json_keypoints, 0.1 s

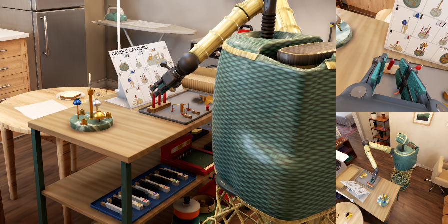R 730 -88 120, 73 15 -67, 21 -98 0, 32. Base. Camera -852 1111 708, 74 -59 -33, -62 -79 2
{"arm": {"points": [643.0, -106.3, 200.4, 724.8, -62.6, 119.9, 735.5, -113.7, 120.0]}, "base": [0.0, 0.0, 0.000]}

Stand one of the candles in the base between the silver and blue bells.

{"arm": {"points": [642.2, -109.9, 199.7, 723.7, -65.4, 119.2, 734.8, -116.5, 119.2]}, "base": [0.1, 0.0, 0.000]}
